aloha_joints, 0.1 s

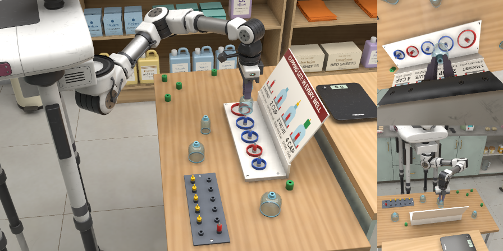R joints -45 105 78 101 72 98 133, 719 -69 162, 0 -1 -100, 21 98 0, 15. Torso joints 539. Base. Camera 163 -1193 991, 24 76 -61, 95 -31 -2
[-0.788, 1.837, 1.356, 1.771, 1.265, 1.714, 2.317, 0.13, 0.539, 0.000, 0.000, 0.000]

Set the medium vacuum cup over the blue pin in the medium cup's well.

[-0.696, 1.840, 1.395, 1.773, 1.273, 1.677, 2.245, 0.10, 0.540, 0.000, 0.000, 0.000]
